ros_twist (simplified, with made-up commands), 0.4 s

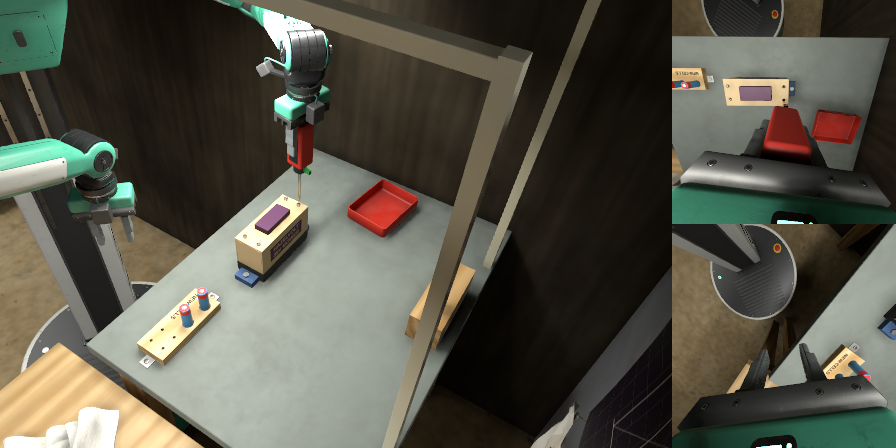R 240 120 136, 0 0 -100, 21 98 0, 45. L 264 518 279, -2 -1 -100, -39 92 -1, 42. Camera 1068 178 903, -63 34 -70, 43 90 6

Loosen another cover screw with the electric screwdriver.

right_twist: {linear: {x: -0.001, y: -0.002, z: 0.001}, angular: {x: 0.00, y: 0.00, z: 0.00}}
right_gripper: {position: 0.045}
left_twist: {linear: {x: 0.064, y: -0.104, z: 0.036}, angular: {x: 0.00, y: 0.00, z: 0.00}}
left_gripper: {position: 0.032}
